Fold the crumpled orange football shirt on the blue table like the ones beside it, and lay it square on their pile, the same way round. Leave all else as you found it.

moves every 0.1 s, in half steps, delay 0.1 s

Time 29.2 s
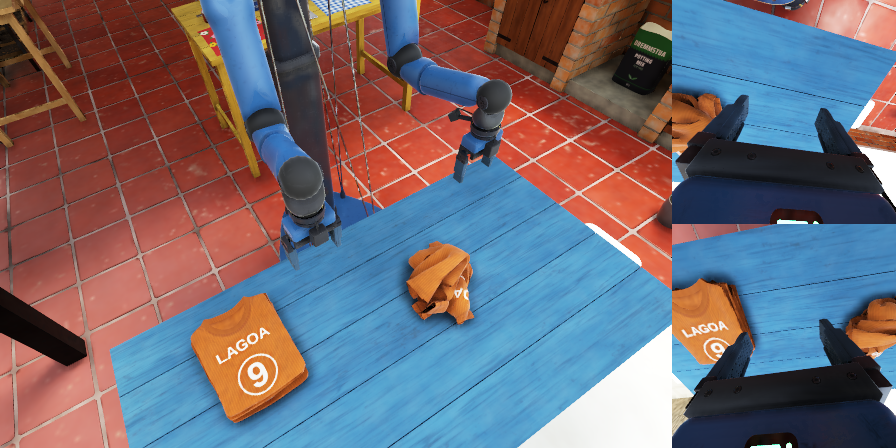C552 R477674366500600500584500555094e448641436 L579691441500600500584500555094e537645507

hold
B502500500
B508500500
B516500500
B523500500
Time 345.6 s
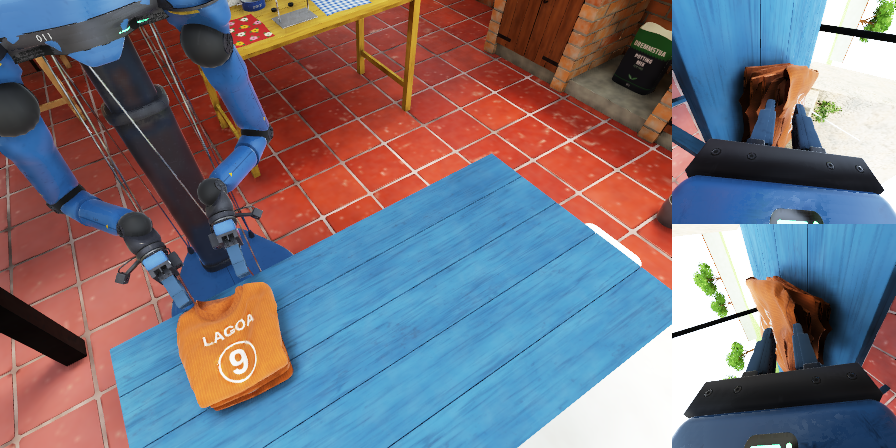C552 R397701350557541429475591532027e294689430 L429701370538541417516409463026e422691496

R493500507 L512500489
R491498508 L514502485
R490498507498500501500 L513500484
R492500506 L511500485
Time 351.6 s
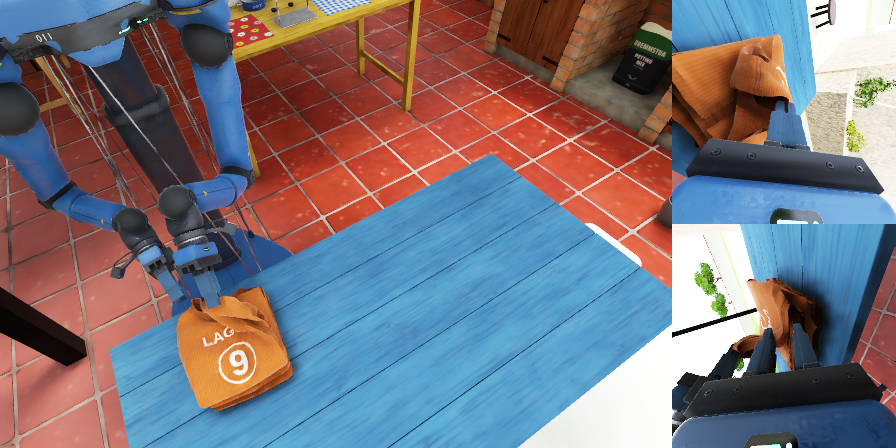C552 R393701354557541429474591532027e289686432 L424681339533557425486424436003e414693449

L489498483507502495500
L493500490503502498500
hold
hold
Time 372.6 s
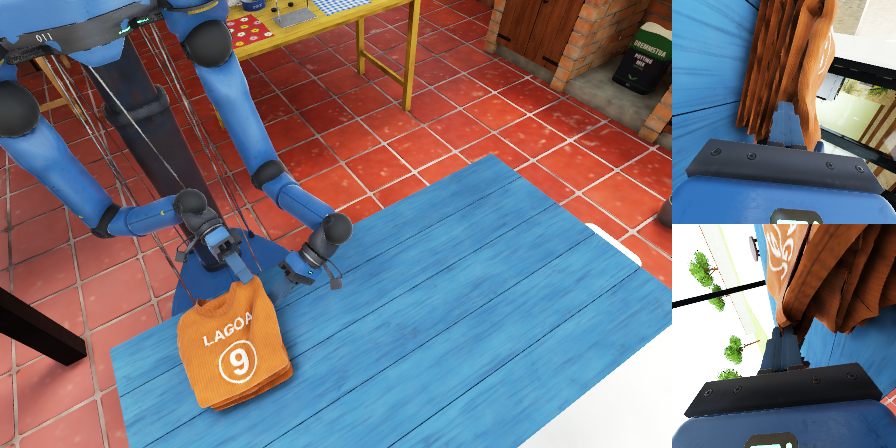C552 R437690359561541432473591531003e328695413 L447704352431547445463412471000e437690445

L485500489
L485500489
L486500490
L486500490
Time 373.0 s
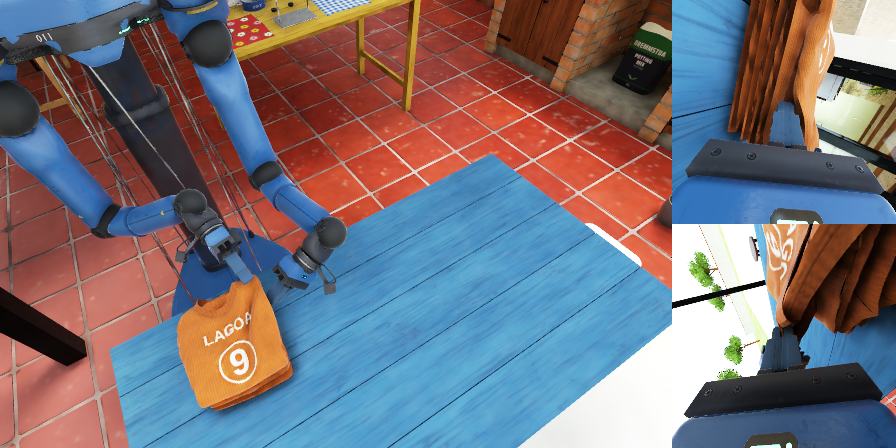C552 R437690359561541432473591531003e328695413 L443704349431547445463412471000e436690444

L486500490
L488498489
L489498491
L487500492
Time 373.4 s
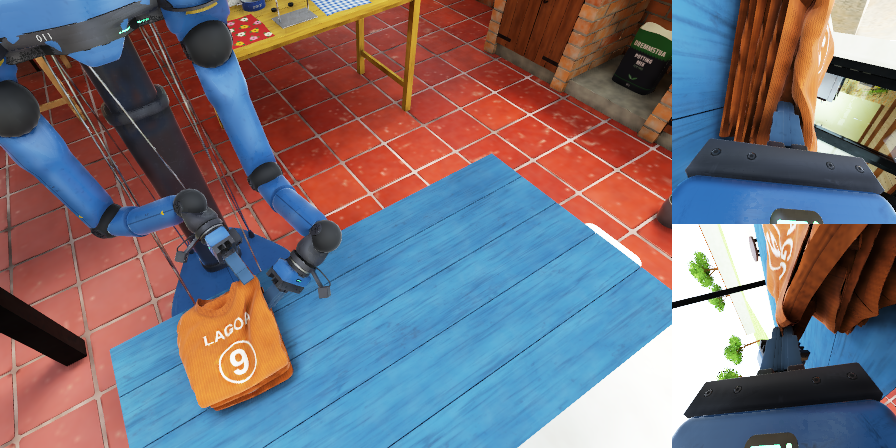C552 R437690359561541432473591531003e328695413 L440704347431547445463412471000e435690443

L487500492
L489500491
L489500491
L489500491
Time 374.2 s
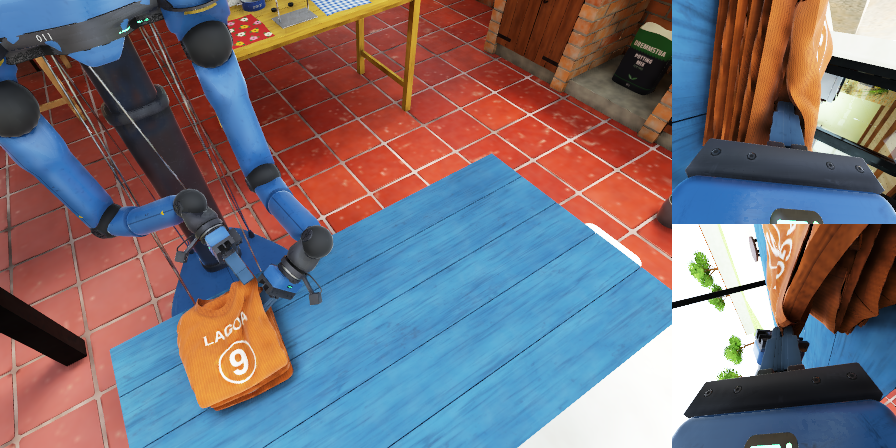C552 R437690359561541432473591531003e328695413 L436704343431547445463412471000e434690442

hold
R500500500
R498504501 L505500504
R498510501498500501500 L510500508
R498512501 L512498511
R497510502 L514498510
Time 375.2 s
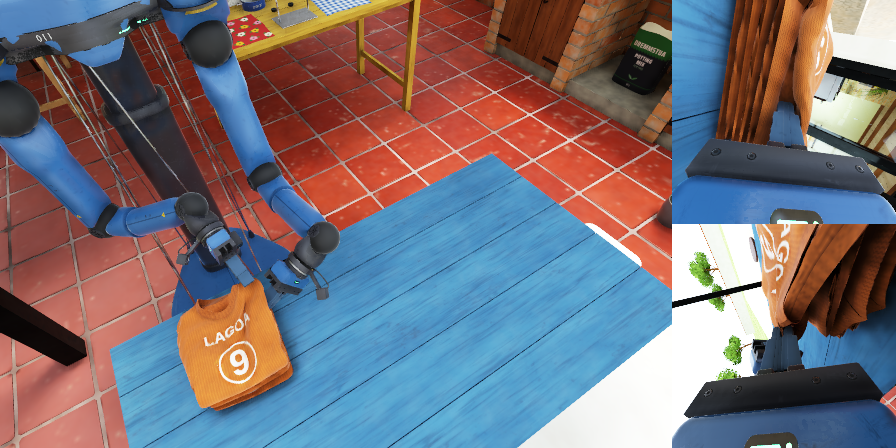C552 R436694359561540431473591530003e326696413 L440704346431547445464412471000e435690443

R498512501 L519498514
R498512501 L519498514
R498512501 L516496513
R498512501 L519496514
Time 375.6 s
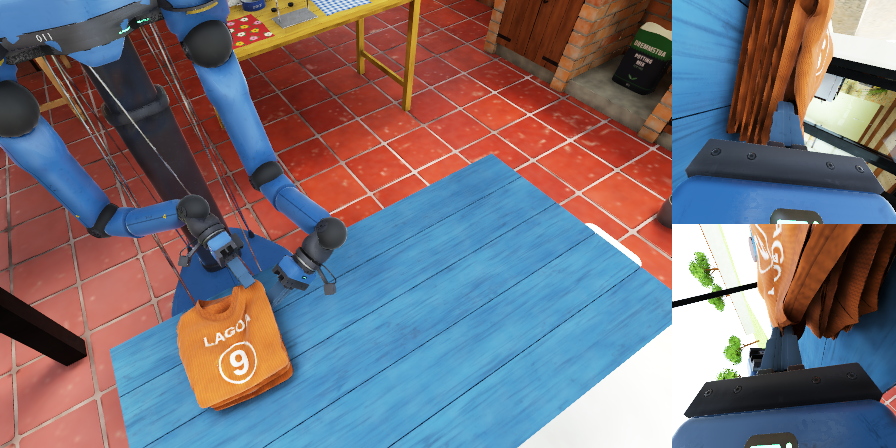C552 R436697359561540431473591530003e325696414 L444704349431547445464412471000e437690444

R498510501 L519496514
R498510501 L516496513
R498510501 L518496512
R499508503 L518496512
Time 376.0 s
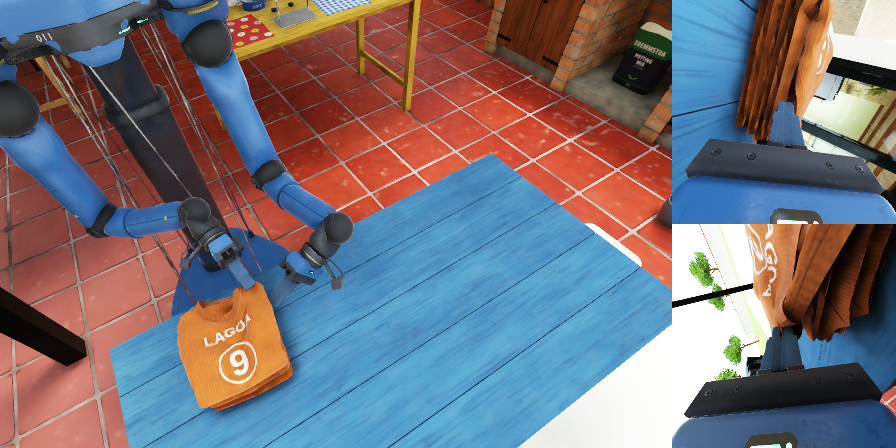C552 R435699360561540431473591530003e324696414 L448703352431547445463412471000e438689444

R499506503 L518496512
R498506501 L518496512
R498506501 L516496513
R498506501 L515496511
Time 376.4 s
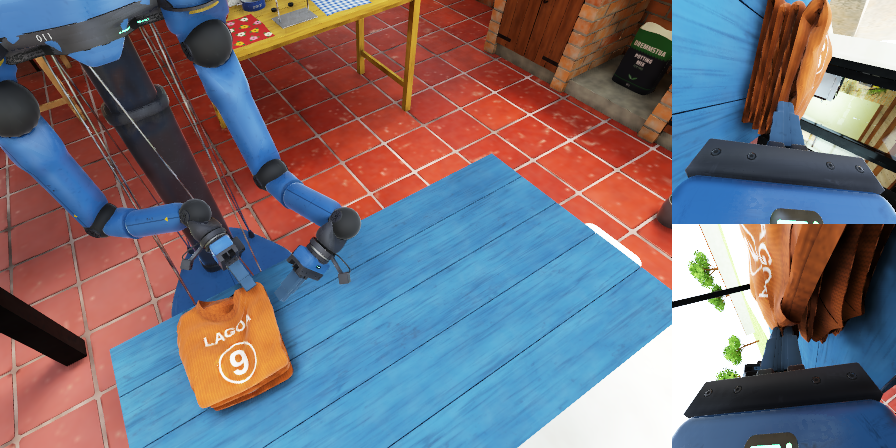C552 R435701360561540431473591530003e323696414 L452702355431547445464412471000e440689445

R498508501 L517496510
L517496510
R499506498 L515496511
L515496511
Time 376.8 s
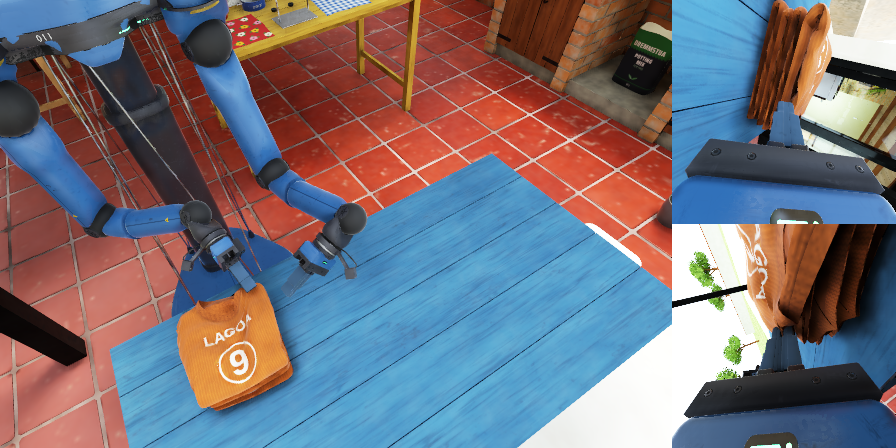C552 R435702360561540431473591530003e323696414 L456701357431547445463412471000e441689445

R498502501
hold
hold
hold
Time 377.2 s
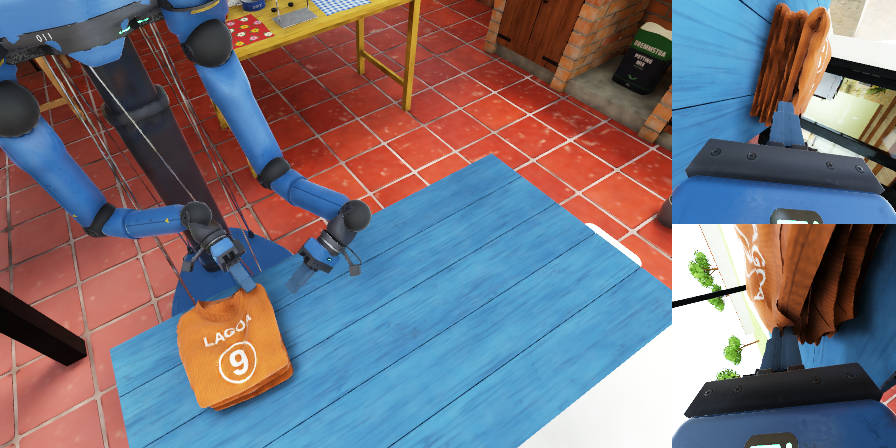C552 R435703360561540431473591530003e322696414 L458701359431547445463412471000e442689445

hold
R502498499501500502521
R502496499503502501500
R502494499
R502494499
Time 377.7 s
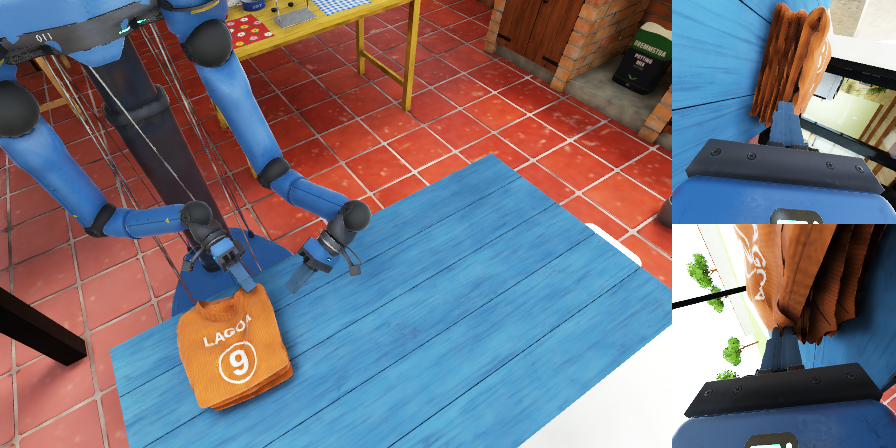C552 R435703360560541431473591531003e323696414 L458701359431547445463412471000e442689445

R501494497
R502494496
R502494499
R501494502
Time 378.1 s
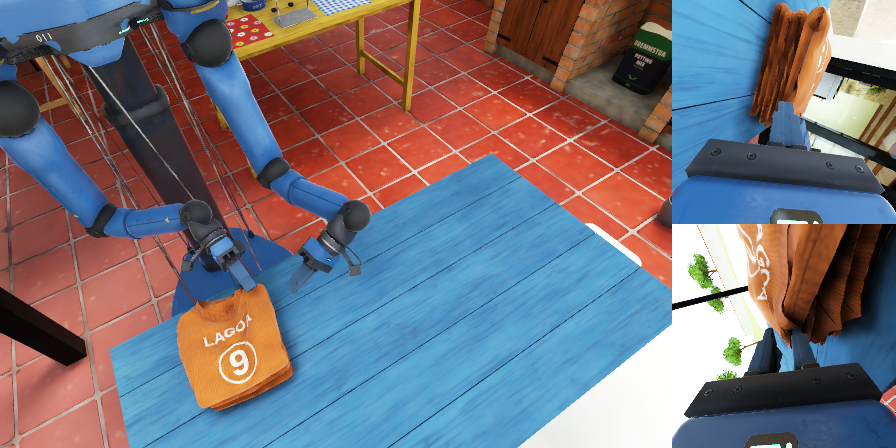C552 R435701359560541431473591531024e324696414 L458701359431547445463412471000e442689445

R497494507
R493494515
R486496526
R482494534
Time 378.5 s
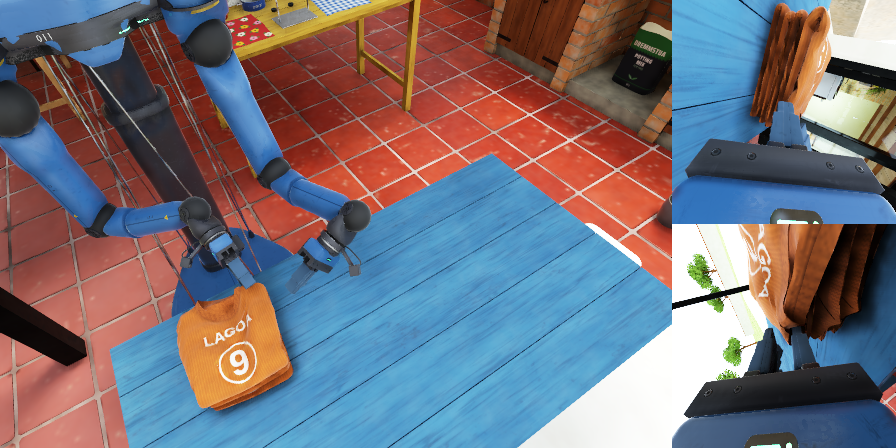C552 R434700362560541431473591531024e323696414 L458701359431547445463412471000e442689445

R480496538
R482496537 L501500502
R486496529 L501498504499494498500
R488492518500500500497 L503498508499486498500
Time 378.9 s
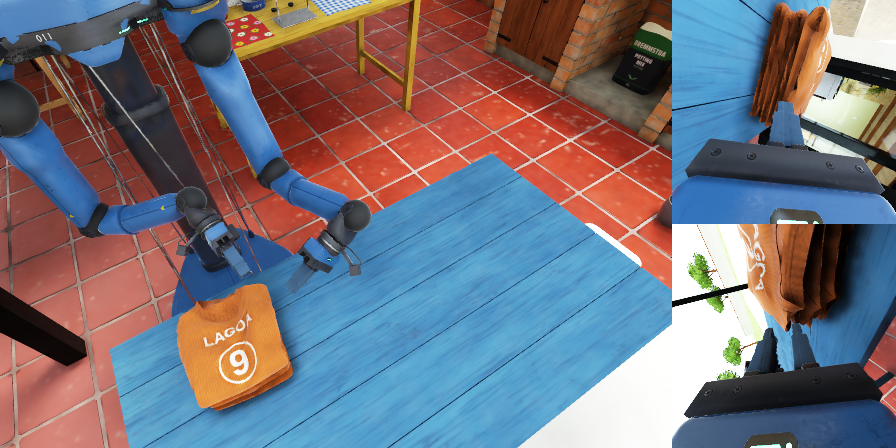C552 R430699370560541431473591531024e318695414 L458701359431547444463412471000e442689445

R487492506502498503500 L503498515500484500500
R486490497506498505494 L500496522500484500500
R478486489507498507500 L499494527500482500500
R468482481507498507500 L499494530500484500500
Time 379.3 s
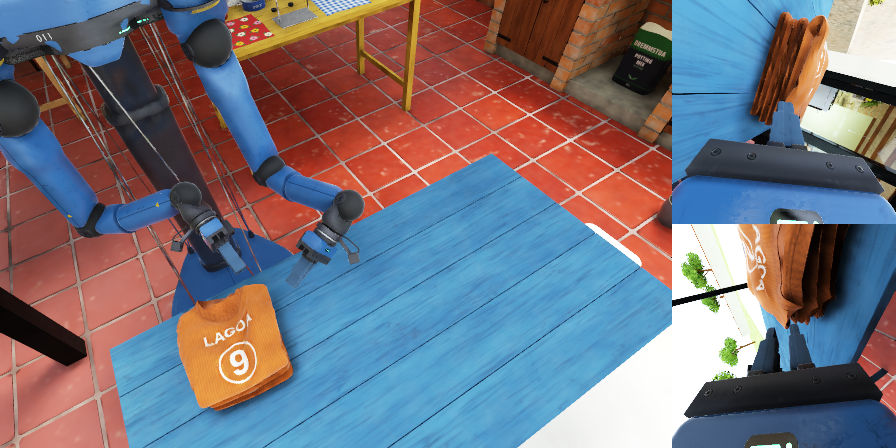C552 R427697370559545433470589534018e317695414 L458700363439547436467412467000e437691451

R459482475508498509500 L498494533498484501500
R455480473510498508495 L495496532498484501500
R451482471507498507500 L491496530500484500500
R450484469507500507497 L489496527500484500510
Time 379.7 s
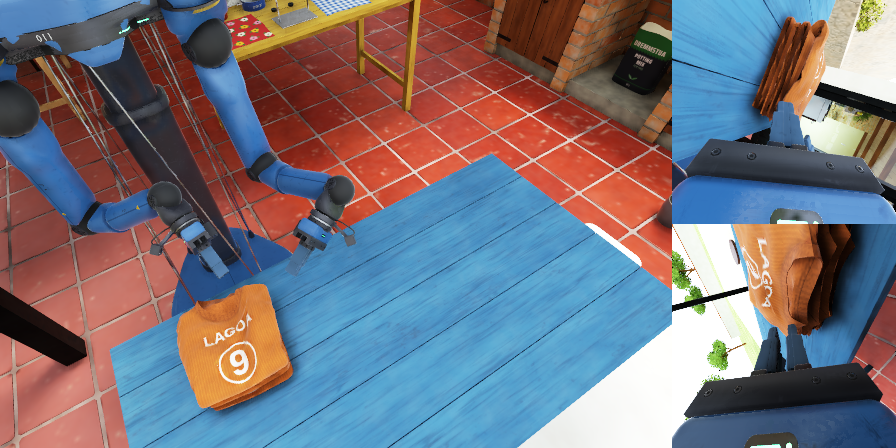C552 R418693365558553438464585539013e313695416 L458699370447547429472411463000e430694459

R452488469507500507500 L485498525498482501506
R454492471507498507500 L480500521498478501507
R458496471506492505500 L474500518500478500500
R461498468502486503500 L468498517500478500507
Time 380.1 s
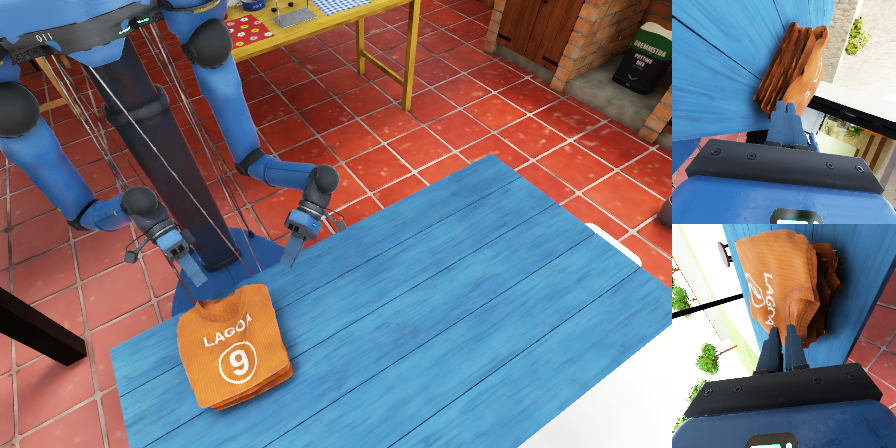C552 R408691358556559442459581543010e310694419 L454699375459546421478411460002e420695467

R464500464502484503500 L464498515498478501500
R466500460502484503497 L462500512498478501500
R468498457501484502500 L461500510500478500500
R471498454502484503496 L461498507500478500504
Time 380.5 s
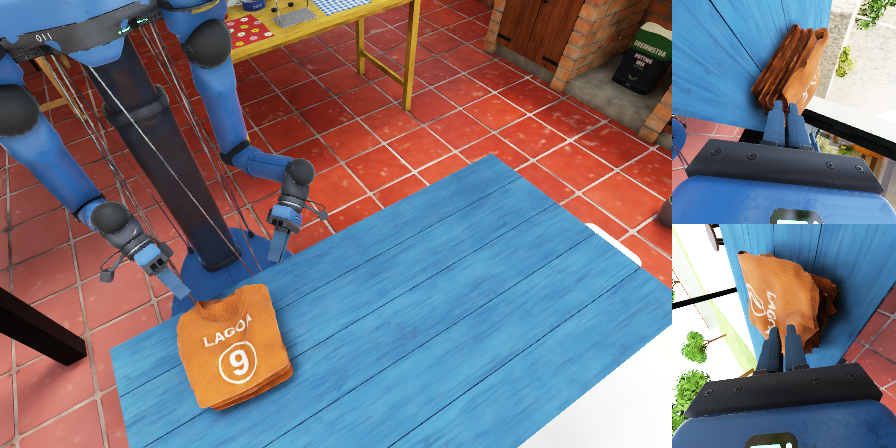C552 R399691349562562452452579538004e312694426 L445698378475546415486411456008e404694481

R474500455502486503500 L463498503498478501500
R474502455502486503495 L466500499498480501503
R473502458502484503500 L466500497498482501500
R477500460501482502500 L465500495499484498500
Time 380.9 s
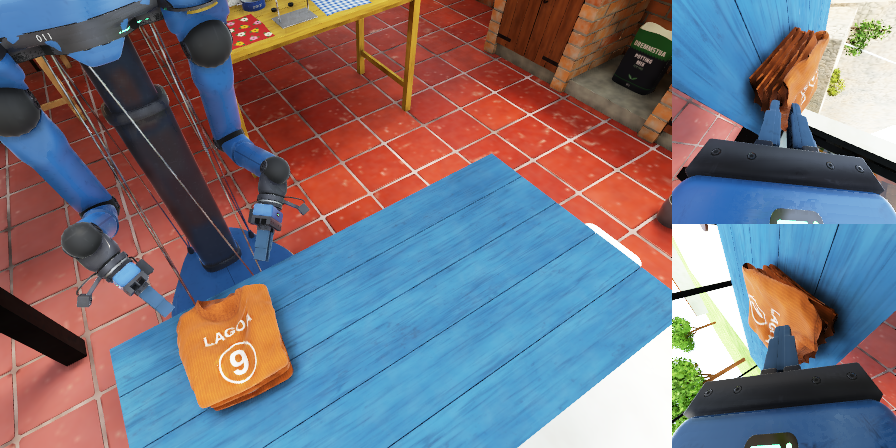C552 R393691340566564459446577534000e318695423 L438698378487545412493411455015e400691491

R480502463500482500500 L466502492499486498500
R479502466499480498500 L464502490498488501505
R480506467498478497500 L460502488500486500500
R479508466499480496500 L459502487500486500503
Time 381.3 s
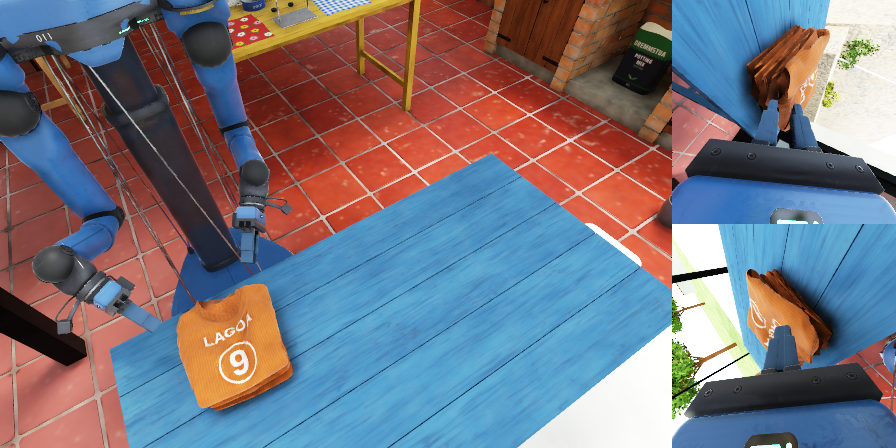C552 R388692331572563471442578524000e324696414 L429699376498545411498411455020e406688503

R481510465499480496500 L461502485498486501500
R483512468499478496500 L462504483500486500500
R485514471499478496500 L462504483500486500500
R489514476498480497500 L463502482498486501505
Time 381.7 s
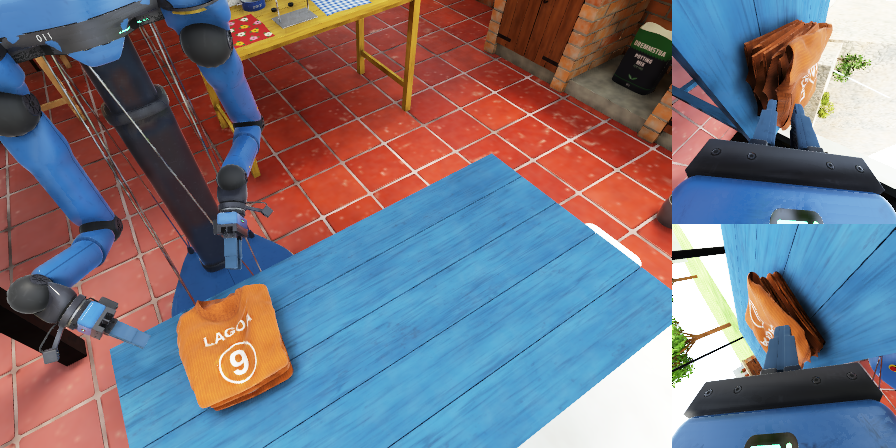C552 R385694325578560482442580515000e326695407 L421699373506545411502410455023e415689504

R493512483498480497500 L466500479498486501500
R498510489499480496500 L468502481500488500500
R502510492499482496500 L468502481500492500500
R505510494499484496500 L466502479
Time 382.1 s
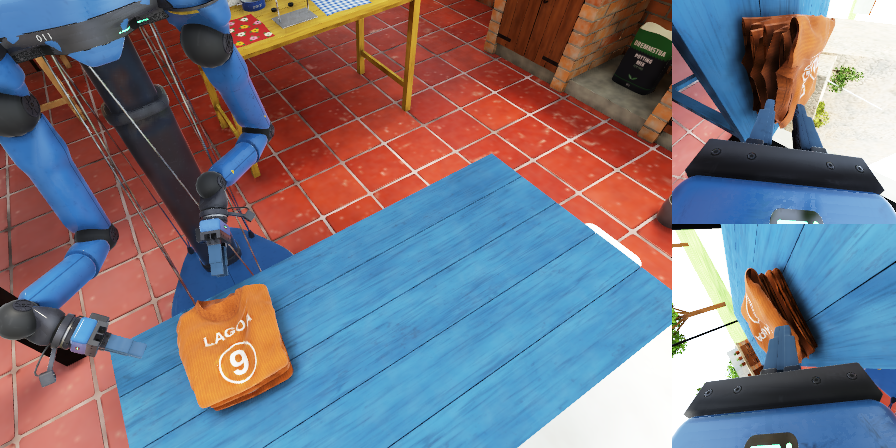C552 R383697321582557494443582505000e326694399 L413700369514544411506410457028e423691498

R507508495501486494500 L468502478
R505508497501488494500 L469502480
R505508497499488496500 L468502481
R506508498499486496500 L468502481
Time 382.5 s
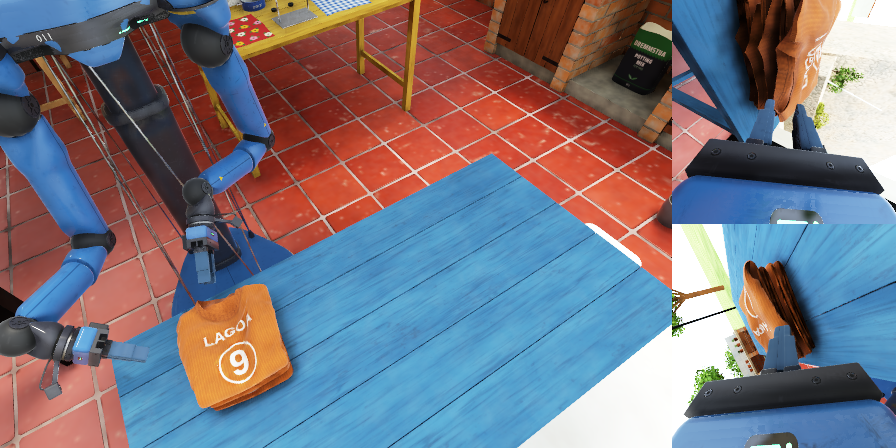C552 R385699320584554503446584499000e327693394 L406700364515544411507410457028e424693490

R506510498501486494500 L469502480
R506508498501488494500 L469502480
R506508501501488494500 L468502481
R505508504499486496500 L469504480
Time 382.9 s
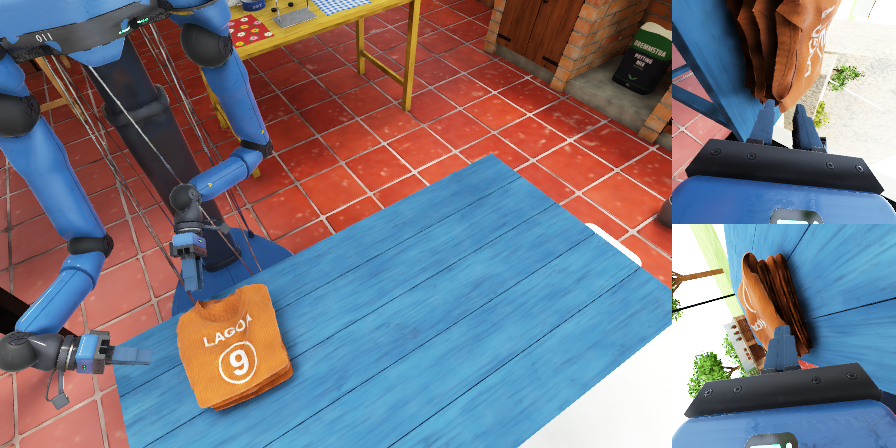C552 R386701320586550512450587494000e327692390 L399701359515544411507410457028e423694483

R505508504499486496500 L469502480
R505508504501488494500 L472502483
R504504502501492497500 L483502490
R501500502
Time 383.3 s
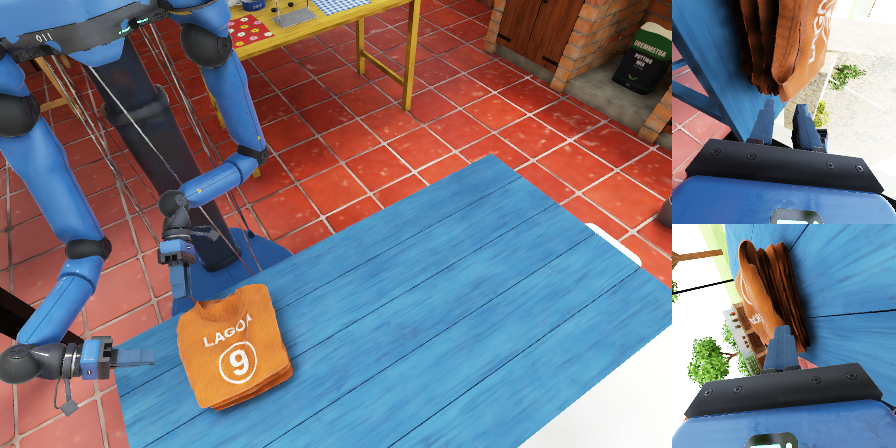C552 R387703320586547520454588489000e328691386 L393702355515544411507410457028e420695476

hold
hold
L504502502
L507506503
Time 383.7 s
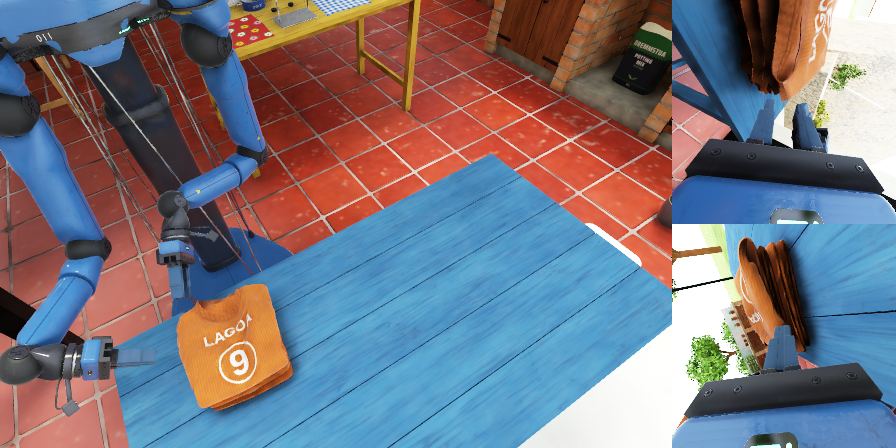C552 R387703321586547521454588489000e328691386 L393702355515544411507410457028e420695476

L507508503
L508508502
L507506500498500501500
L505502497
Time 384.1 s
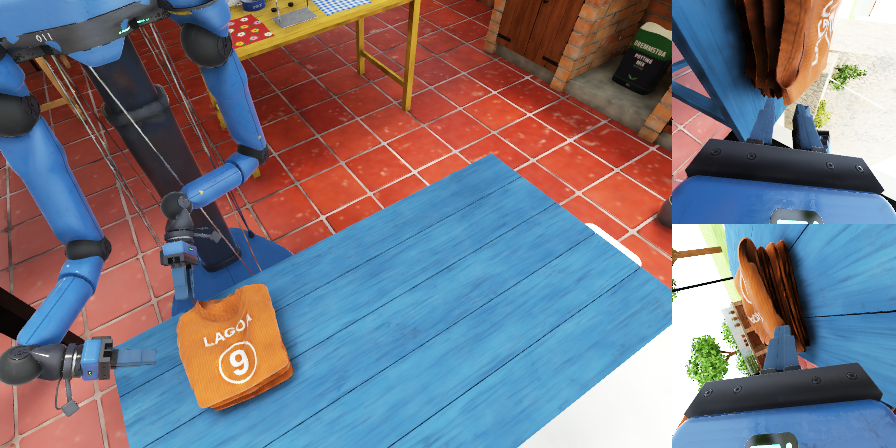C552 R387703321586547520454588489000e328691386 L394704356515544411507410457028e421695477

L505500494
L508500490
L508500487
L510498483
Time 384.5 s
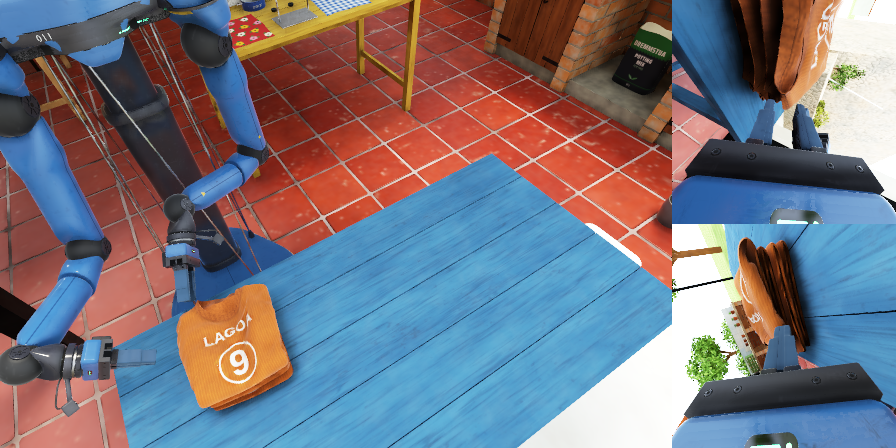C552 R387703321586547520454588489000e328691386 L396704354515543411507410457028e420695477

L509498482
L509500482
L509500484
L507500488
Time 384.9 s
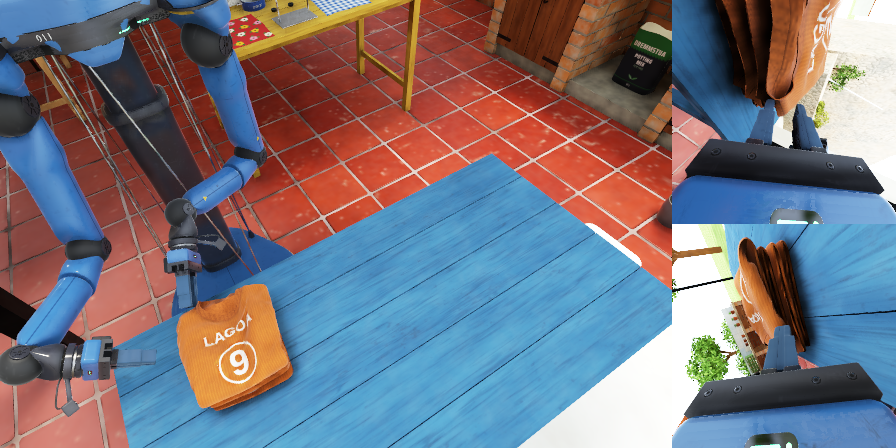C552 R387703321586547520454588489000e328691386 L398704350515543411507410457028e419695475

L504498492
L501494494
L499492496
L499490496
